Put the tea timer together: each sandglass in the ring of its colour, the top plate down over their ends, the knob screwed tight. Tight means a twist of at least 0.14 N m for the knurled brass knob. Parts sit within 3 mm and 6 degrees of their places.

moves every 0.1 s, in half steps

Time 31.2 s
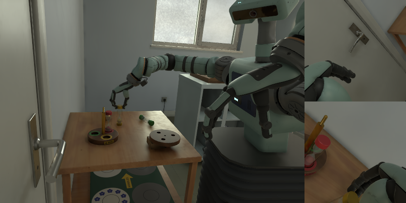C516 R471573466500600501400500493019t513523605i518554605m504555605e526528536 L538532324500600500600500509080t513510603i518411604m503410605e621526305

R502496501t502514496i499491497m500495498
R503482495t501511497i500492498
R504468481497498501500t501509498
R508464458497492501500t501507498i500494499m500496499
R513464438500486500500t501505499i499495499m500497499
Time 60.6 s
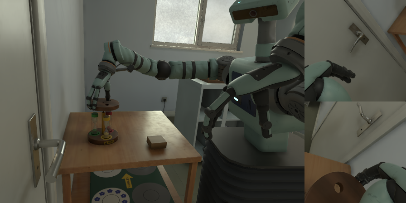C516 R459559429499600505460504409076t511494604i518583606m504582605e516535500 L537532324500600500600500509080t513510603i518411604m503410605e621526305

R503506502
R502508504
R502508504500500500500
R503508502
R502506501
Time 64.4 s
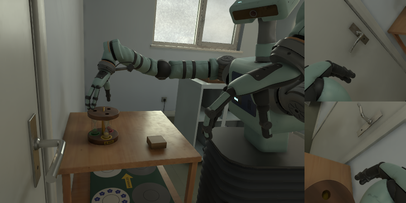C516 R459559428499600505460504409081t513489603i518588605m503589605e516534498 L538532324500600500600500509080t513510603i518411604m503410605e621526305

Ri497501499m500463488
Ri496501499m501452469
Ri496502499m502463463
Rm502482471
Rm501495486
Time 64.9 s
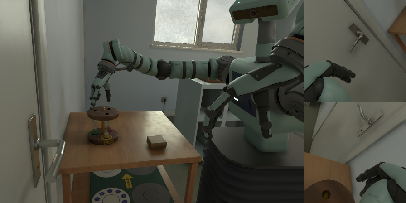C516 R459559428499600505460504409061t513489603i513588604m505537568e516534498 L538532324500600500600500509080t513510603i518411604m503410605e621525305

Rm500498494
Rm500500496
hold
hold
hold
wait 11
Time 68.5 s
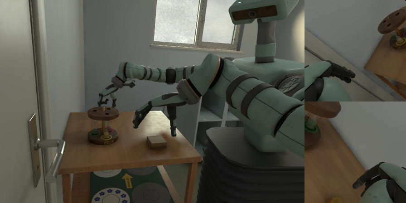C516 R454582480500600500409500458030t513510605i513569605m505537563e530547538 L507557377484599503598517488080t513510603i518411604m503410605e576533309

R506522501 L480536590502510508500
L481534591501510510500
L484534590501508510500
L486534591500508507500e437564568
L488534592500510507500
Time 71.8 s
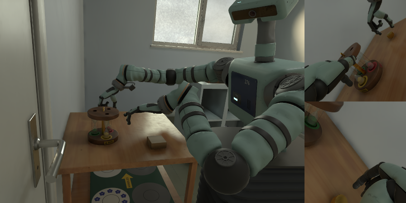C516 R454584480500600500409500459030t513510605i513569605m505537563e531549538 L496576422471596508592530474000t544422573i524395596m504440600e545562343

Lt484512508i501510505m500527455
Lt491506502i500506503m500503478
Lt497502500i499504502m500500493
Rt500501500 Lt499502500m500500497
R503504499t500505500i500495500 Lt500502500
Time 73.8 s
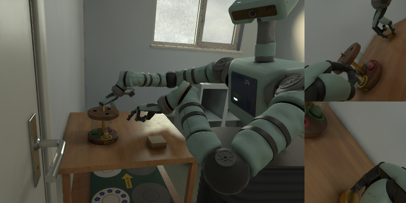C516 R454591480500600500409500459012t513521604i513555605m505537559e532552537 L496576422471596508592530474000t527435580i524408602m504466554e545562343

R502470497m500500497 L488524505
R502454489 L481534505
R503442479 L478536506
R505434468m500500497 L478536506
R506426455 L478536506
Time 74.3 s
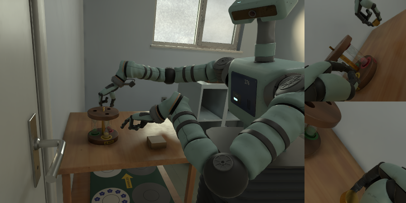C516 R455577474500600500409500459012t512521604i513555605m505537556e529547536 L490586424472596508592529474000t527435580i524408602m504466554e546566345

R507424441498500499500 L475530506
R509428433t502514496m500501498 L467520509
R512436428 L463510511
R513446422 L466506510e484490516
R514456418 L473506507
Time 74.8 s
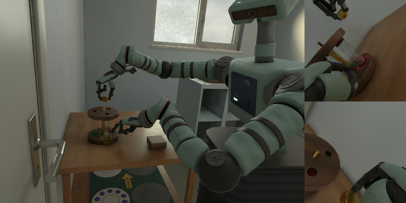C516 R457561455500600500409500459012t513522604i513555605m505538553e521537524 L480591427472596508592529474000t527435580i524408602m504466554e544566349

R516464414 L483508506
R518474418 L494510503
R516482426 L500514500
R513494443 L503518499
R508504458 L503524499
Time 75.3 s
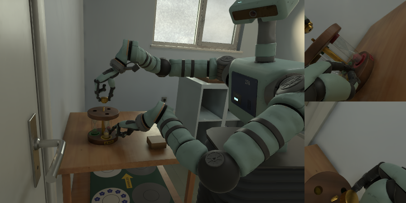C516 R461557435500600500409500459012t513522604i513555605m505538553e516533509 L479595427470595508592531474000t527435580i524403600m504466554e544567350

R504508477 L500524500
R500504493 Li500507503
Li500510504
Li500511505
L497514501i500513505
Li500513506
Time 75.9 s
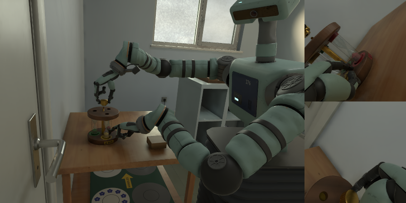C516 R461558433500600500409500459012t513522604i513555605m505538553e516534506 L479596427468594510591533475000t527435580i525400598m504466554e545569350

R499498502 Li499515506
R498500503 Li499515506
R497498505 Li499516506
R498498503t503514497 Li499517506
Li499518507
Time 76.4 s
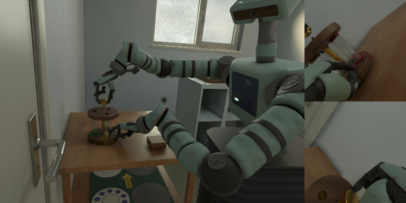C516 R461558433500600500409500459013t514521604i513555605m505538553e516534506 L479596427468594510591533475000t527435580i525401599m504466554e545569350

Li499519507
Li499520507
R497500501502500501500 Li499518506
R497504501 Li499518506
R500506500 Li499519506
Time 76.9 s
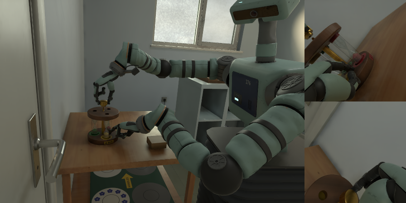C516 R460559433500600501409500459013t515521605i513555605m505538553e516534506 L478595427468594510591534475000t527435580i525402600m504466554e545569350

R500508500 Li498520506
R499510502 Li498521506
R499510502 Li498522506
R499510502 Li498523506
R499508502t500514496 Li498523506
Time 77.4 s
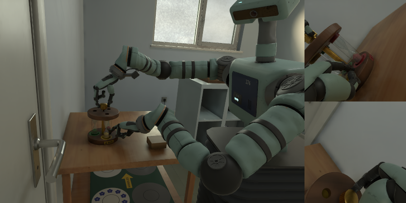C516 R460562433500600501409500459013t515521605i513555605m505538553e516536506 L478595428468594510591534475000t527435580i525404600m504466554e545569350

R500508500 Li498524506
R500504500 Li498524506
Li498525506
hold
Li498526506
Li498527506
hold
R500500500 Li497528506
hold
Li497529506
Li497529506
Li497530506
Li497531506
Rt501508498i501492498
R500502500t500501500i500499500 Li497531505
Rt500499500i500501500
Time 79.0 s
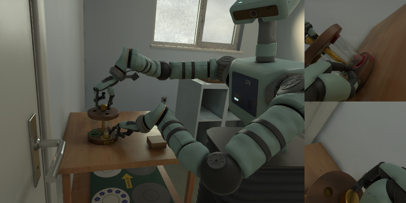C516 R460563433500600500409500459014t514521605i513556605m505538553e516537506 L478595428467594510591534475000t527435580i524406601m504466554e545569350

Rt500498500i500502500 Li497531505
R498500499t500498500i500502500 Li497532505
R498498499t500497500i500502500
R502494501t500492500i500508500m500499503
R507488504t500491500i500509500m500500505 Li497533504
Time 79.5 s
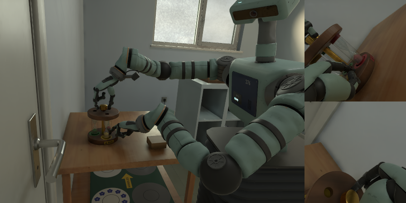C516 R461563433500600501409500459022t513515605i513562605m505537554e516536506 L478595428467594510591534475000t527435580i524406601m504466554e545569350

R510488511t500494500m500500505
R510492522t499497500i500504500m500500505
R512496528m500499504 Li497533504
R518500525m500499504
R524500519
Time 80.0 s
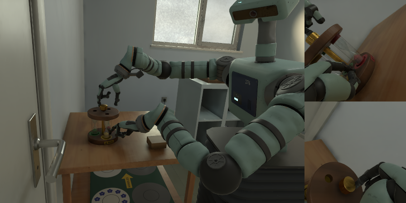C516 R464562439499600500409500459031t513510605i512571605m505536562e517536513 L478595428467594510591534475000t527435580i524407602m504466554e545569350

R527498509
R529498498i501495500 Li497533504
R527498486i502494500
R519500476 Li497533504
R508500470
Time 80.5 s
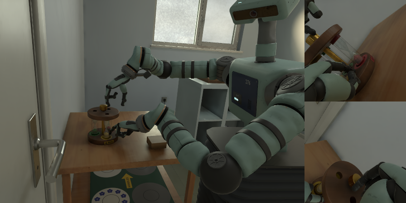C516 R471561437499600500409500459027t513510605i513563605m505536562e518536515 L478595428467594510591534476000t527435580i524407602m504466554e545569350

R497500470i501502500
R486502476i501504500
R480502483i500506501
R475500492i500508501
R473500503i499508501
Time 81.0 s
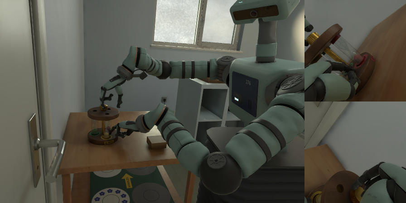C516 R467562432500600501409500459028t513511605i514566606m505536562e517536509 L478595428467594510591534475000t527435580i525407602m504466554e545569350

R476500514i498507500
R482498522
R492498525
R502498524i499499500
R510498522i499497500
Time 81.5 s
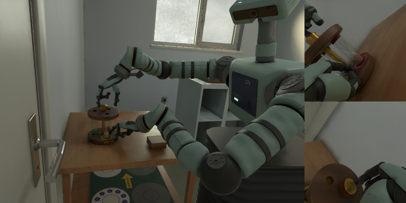C516 R464562438500600500409500459032t513511605i512573605m505536562e517536512 L478595428467594510591534475000t527435580i524407602m504466554e545569350

R518498517
R523500509498500499500i501494500
R524500498
R524498486i502493500
R519498476i503495499
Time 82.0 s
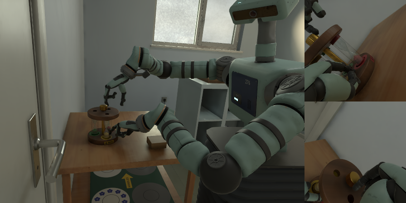C516 R470562439500600499409499460028t513510605i512565605m505536562e518536516 L478595428467594510591534475000t527435580i523407602m504466554e545569350

R508500470
R497502470i502502500
R489502475 Li497533504
R481500484i500506501
R475500492i499507501
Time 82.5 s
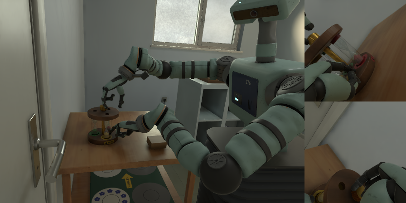C516 R469562433500600500409500459026t513511605i514562605m505536562e517536510 L478595428467594510591534475000t527435580i524407602m504466554e545569350

R473500503i499508501
R476500514i498508501
R482498522
R492498525i498501500
R502498524i499499500
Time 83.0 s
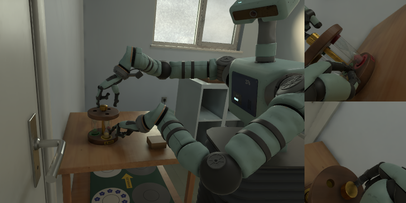C516 R464562437500600500409500459031t513511605i512572606m505536562e517536511 L478595428467594510591534475000t527435580i524407602m504466554e545569350

R510498522i499497500
R519498516
R523500509i500495499
R524500498i501494499
R524498486i502493499
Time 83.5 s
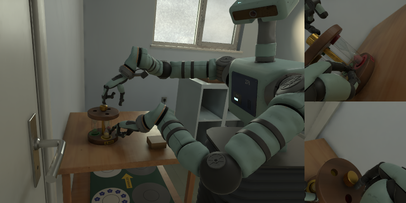C516 R469562440500600500408500460029t513510605i511567605m505536562e518537516 L478595428467594510591534475000t527435580i523407602m504466554e545569350

R519498476i502495500
R508500470i502499501
R498502471i502502501
R489502475i501505501
R480500483i501507501
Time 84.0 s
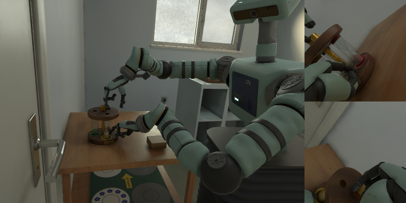C516 R469562433500600500409500459026t513511605i514562605m505536562e517536511 L478595428467594510591534475000t527435580i524407602m504466554e545569350

R475500492i500508501
R471500502i499508500
R467500509i499507500
R471500511
R477502503i499500500
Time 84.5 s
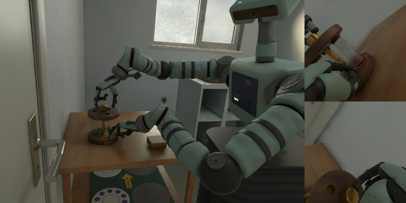C516 R462562434500600500409500459031t513511605i514571606m505536562e516536508 L478595428467594510591534475000t527435580i524407602m504466554e545569350

R486502496i499497500
hold
R498500499
hold
hold
R510496503
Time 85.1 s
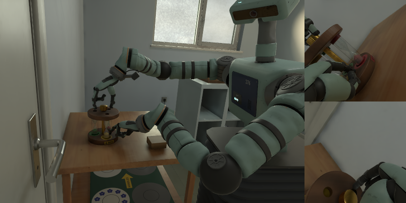C516 R460563433500600500409500459029t513510605i513568606m505536562e516536507 L478595428467594510591534475000t527435580i524407602m504466554e545569350

R518492508
R515494518500498500500
R508498526500494500500
R508500526500492500500
R515498522500492500500i500496500
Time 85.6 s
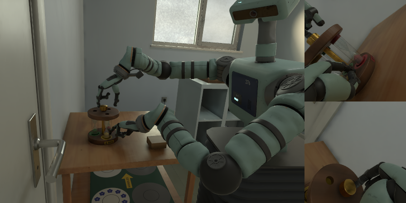C516 R464562438499600500410499456031t513510605i513572605m505536562e517537513 L478595428467594510591534475000t527435580i524407602m504466554e545569350

R520498514501492498500i500495500
R522500506501494498500i501493500
R524498495500492500500i502493500
R521498487500492500500i503494500
R515500479501492498500
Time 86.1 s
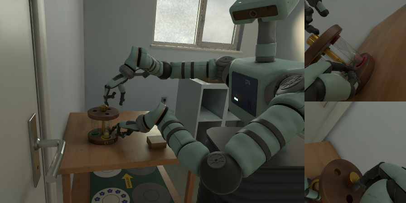C516 R469562440499600500413499450027t513510605i512564605m505536562e519537517 L478595428467594510591534475000t527435580i524407602m504466554e545569350

R508502475501492498500
R498500476500492500500i501503500
R489500480500492500500i500504500
R481500484500492500500i500506500
R477500491500492500500i499507501
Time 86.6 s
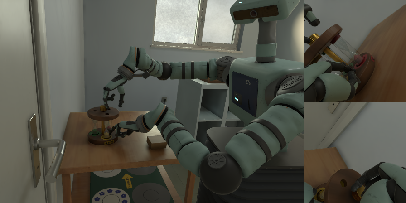C516 R469562434500600500417500444026t513511605i514562605m505536562e517538512 L478595428467594510591534475000t527435580i524407602m504466554e545569350

R474500501500494500500i499508501
R473500510500494500500i498507500
R478498517500494500500
R486498524500494500500 Li496532504
R494498526500492500500i499499500
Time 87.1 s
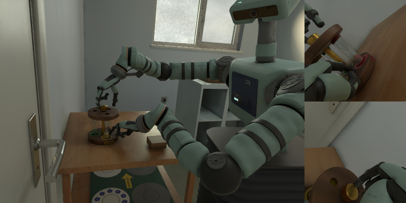C516 R463562437500600500421500438031t513511605i513572605m505536562e517538512 L478595428467594510591534475000t527435580i524407602m504466554e545569350

R502498524500492500500
R511500520500492500500i499496500
R518500517500494500500i500495500
R521500508500494500500i501494500
R524498498498492499500i502493500
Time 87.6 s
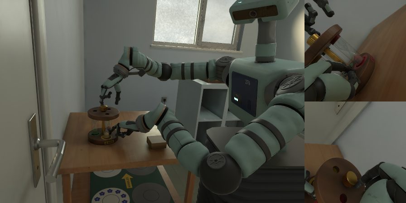C516 R465562442499600500426499433030t513510605i511570605m505536562e519539518 L478595428467594510591534475000t527435580i524407602m504466554e545569350

R523500488499490497500i502495500
R517500480501492498500i502498501 Li498532504
R508500475500492500500i502501501
R499500474500492500500
R490500478501492498500i501505500
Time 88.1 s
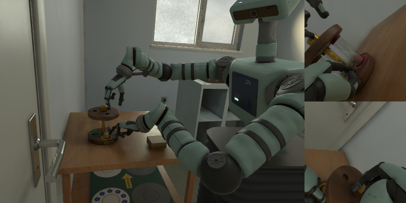C516 R469562438499600500431499428026t513511605i514561605m505536562e519540516 L478595428467594510591534475000t527435580i524407602m504466554e545569350

R483502481501492498500i500507500
R477500489500492500500i499508500
R473500498500494500500i498508500
R474500508500494500500
R478498515499494502500
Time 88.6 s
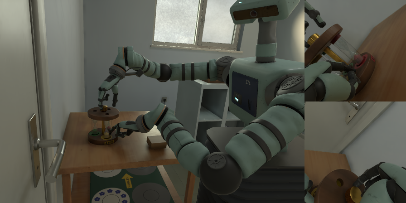C516 R464563435501600500437500423031t513511605i513571605m505536562e518540511 L478595428467594510591534475000t527435580i525407602m504466554e545569350

R483498520499494502500
R493498524500494500500i499498500
R502498524500492500500
R506498525500492500500i500496500
R515498522500492500500i501494500
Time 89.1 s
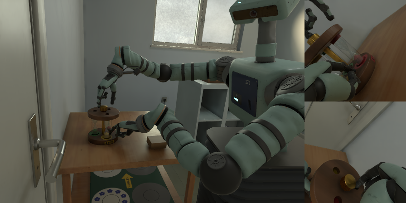C516 R462562441500600500442500419032t513511605i511573605m505536562e519540515 L478595428467594510591534475000t527435580i524408602m504466554e545569350

R517500519500492500500i502493500
R495500509501492498500i502493500
R469498493501492498500i502496500
R468498472500494500500i501500500
R483500458500494500500i500502500
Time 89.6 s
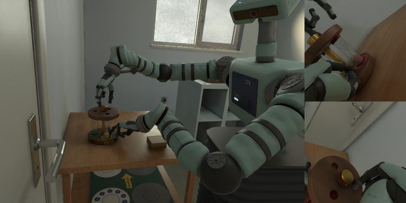C516 R459563441500600500448500415028t513510605i513565605m505536562e518540512 L478595428467594510591534475000t527435580i524407602m504466554e545569350

R501502454500492500500
R515504458499494502500
R514500476499496502500
hold
R500500500
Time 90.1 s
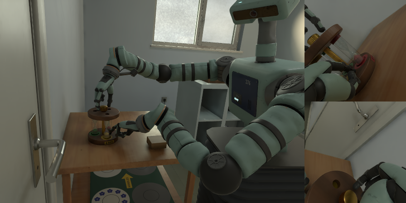C516 R461563433500600500452500412029t513511605i513568605m505536562e517540507 L478595428467594510591534475000t527435580i524407602m504466554e545569350

hold
Li497531504
hold
R500502500t500505500i500495500
R500506500
R500506500t500505500
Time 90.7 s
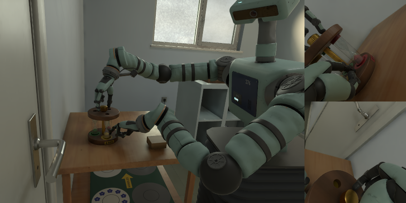C516 R461564433500600500452500412025t513513605i513564605m505536562e517540506 L478595428467594510591534475000t527435580i524407602m504466554e545569350

Rt500505500i500496500
Rt500504500i500496500
Rt500505500i500496500
Rt500505500i500496500
Rt500505500i500496500
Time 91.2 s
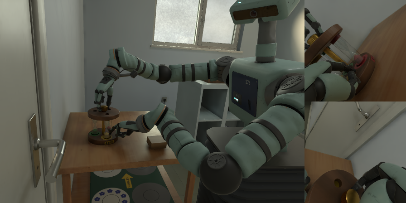C516 R461564433500600500452499412015t513520605i513558605m505536562e517541507 L478595428467594510591534475000t527435580i524407602m504466554e545569350

Rt500505499i500496500
Rt500500499i500496500
R500500500500518500500t501512497i501490498m500500499
R500500500500546500500t502524492i503478492m500500497
R500498500500566500500t504534486i505470486
R500498500501572498500t505532486m500500497 Li496531505
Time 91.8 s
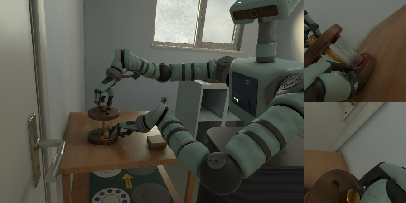C516 R461565433500600500428500431011t511523604i513555605m506536560e517539509 L478595428467594510591534475000t527435580i524407602m504466554e545569350

R500498500500572500500t506533485i506470485m500500497
R500498500500572500500
R500498500500572500500t506532486m500500497
R498498499500572500500
R499498502500564500500 Li497531504
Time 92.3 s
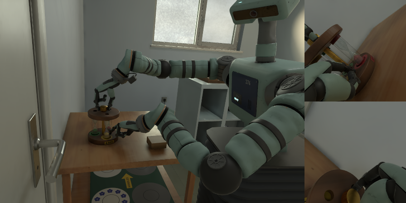C516 R461565433500600500400500492010t511523604i513555605m506536556e516534502 L478595428467594510591534475000t527435580i524407602m504466554e545569350

R499498502500550500500t507532485m500500498
R500498500500540500500
R499498502500536500500
R499498502500534500500t510532485m500501498
R501498503500534500500
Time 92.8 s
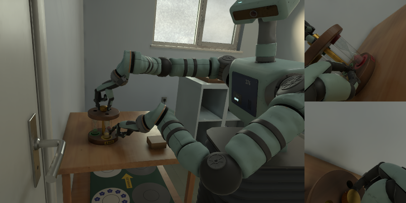C516 R461565433500600500405500531010t508524604i514555605m506537554e515530493 L478595428467594510591534475000t527435580i524408602m504466554e545569350

R501498503500536500500
R500498500500536500500
R500498500500534500500
R501498503500534500500t513532485i504471486
R501498503500536500500 Li497531503
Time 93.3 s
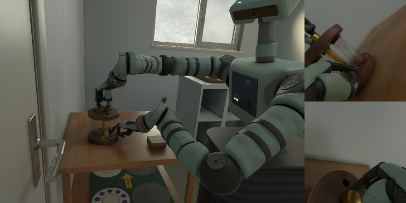C516 R461565433499600500418499557010t506524604i514555605m506537553e516527484 L478595428467594510591534475000t527435580i524408602m504466554e545569350

R501498503499536497500t515532485
R502498501498528499500
R502498501500514500500t516532485
hold
Rt518532485
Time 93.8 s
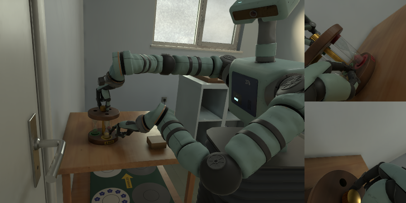C516 R461565433500600500433500574009t506524603i515555605m506537553e517525478 L478595428467594510591534475000t527435580i525408602m504466554e545569350

Li496531504
Rt510517495i500484494
R502500501t499500500i500499500
Rt499499500i500501500
Rt500499500i501501500
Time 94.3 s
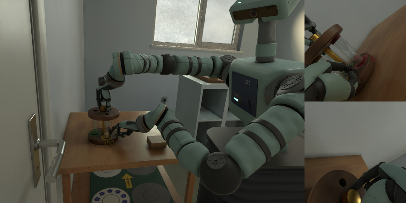C516 R461565433500600500433500574012t505523604i515557605m506537553e517525478 L478595428467594510591534475000t527435580i524408602m504466554e545569350

Rt501498500i500501500
R499498502t501497500i500502500 Li496531504
R499486502t504489500i499509500m500499504 L503516499
R502470501t505486501i498517500m500499506 L503502499
R505456503500498500500t505483501i498519500m500498506 L504490498
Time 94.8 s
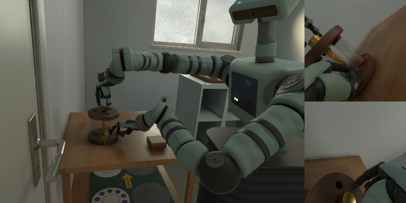C516 R460561433500600500433500574029t509512604i514569606m506536557e517524478 L478593428468594509591533475000t527435580i523414604m504466554e544568350

R513444505500492500500t504488501i498512500m500500505 L509486496i497527503
R530442513500482500500t503493500i499504500m500500504e495452544 L522486494i498523501
R550452525500472500500e496442574 L538488490i498516500e505492484
R566464534500466500500e500446588 L554484487i499510500
R574474536501466498500e505462586 L567474484t500498498i500500501
